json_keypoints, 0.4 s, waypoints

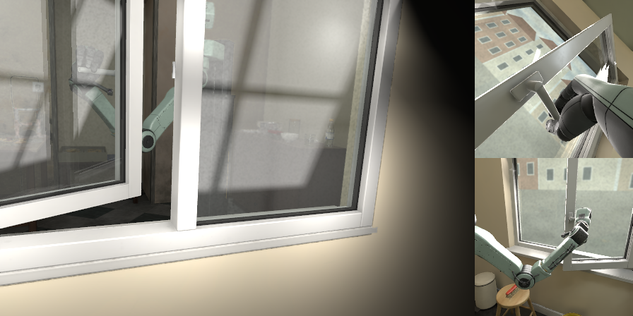R 749 31 1165, 69 63 -35, 11 39 91, 10, tips 18 40 148, 22 65 148, 5 73 149, -17 69 144. Camera 1539 812 1102, -92 -35 -17, -36 93 6
{"arm": {"points": [666.5, -45.2, 1207.1, 747.8, 24.9, 1151.5, 751.0, 36.4, 1178.5], "thumb": [17.9, 40.4, 147.5], "index": [22.4, 65.2, 148.4], "middle": [5.4, 72.9, 148.8], "ring": [-17.0, 68.9, 144.1]}}

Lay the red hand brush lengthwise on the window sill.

{"arm": {"points": [646.1, -64.2, 1215.8, 725.3, -1.1, 1143.5, 732.5, 24.6, 1203.8], "thumb": [19.7, 22.9, 148.6], "index": [26.1, 89.1, 149.9], "middle": [5.4, 91.4, 149.8], "ring": [-16.0, 90.1, 145.2]}}
